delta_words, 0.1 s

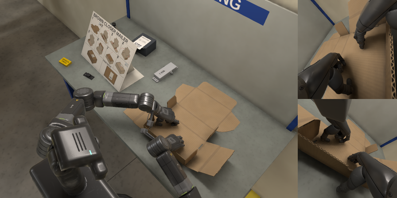R 103 1091 516, 0 100 0, 71 0 70, 96, tips 17 -6 125, 21 106 124, 4 107 125, -13 107 122, -28 101 104. L 97 1108 653, 1 100 1, -100 1 1, 28, tips 15 -17 106, 16 -76 108, 6 -44 74, -10 -40 66, -21 -39 59. Base. Camera 1107, 0 80 60, 100 0 0

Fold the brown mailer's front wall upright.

R right 1 down 13 near 1 tipnear 1 close 1t499498499i500501500m500500501r500500500l500502499 L left 3 down 11 near 3 tipleft 1 open 3t504503500i500499502m500500500r500500499l500500500 B500500500
